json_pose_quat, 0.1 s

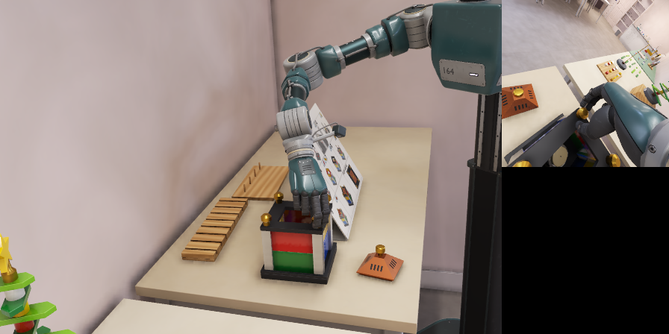R 587 28 162, 0 0 -100, 37 93 0, 29, tips 15 25 124, 23 69 125, 6 69 125, -10 41 65, -21 39 59. Base. Camera 1222 891 714, -45 -81 -36, -85 51 -9
{"arm": {"position": [0.587, 0.028, 0.162], "rotation": [0.001, -0.191, -0.982, 0.001], "gripper": 0.029, "thumb": [0.015, 0.025, 0.124], "index": [0.023, 0.069, 0.125], "middle": [0.006, 0.069, 0.125], "ring": [-0.010, 0.041, 0.065], "little": [-0.021, 0.039, 0.059]}, "base": [0.000, 0.000, 0.000]}

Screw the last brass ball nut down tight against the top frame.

{"arm": {"rotation": [-0.002, -0.019, -1.000, 0.000], "gripper": 0.026, "thumb": [0.015, 0.028, 0.124], "index": [0.023, 0.067, 0.125], "middle": [0.006, 0.067, 0.125], "ring": [-0.010, 0.040, 0.066], "little": [-0.021, 0.039, 0.060]}}
